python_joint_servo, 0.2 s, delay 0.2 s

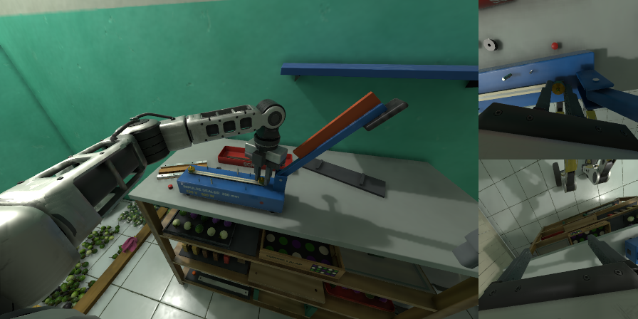R joints 129 66 -102 125 -64 100 -120, 319 -251 221, 0 0 -100, 0 100 0, 110. L joints 85 26 -80 81 84 -97 -141, 508 113 94, 0 1 -100, -27 -96 -1, 23. Torso joints 386. Base. Camera 122 34 428, 77 32 -56, 38 -93 0
right.servo_j([2.243, 1.152, -1.788, 2.189, -1.121, 1.738, -2.098])
right.gripper.move(0.110)
left.servo_j([1.490, 0.449, -1.404, 1.414, 1.471, -1.693, -2.459])
left.gripper.move(0.023)
torso.move(0.386)
base.move(0.000, 0.000, 0.000)

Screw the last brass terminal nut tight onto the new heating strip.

left.gripper.move(0.034)
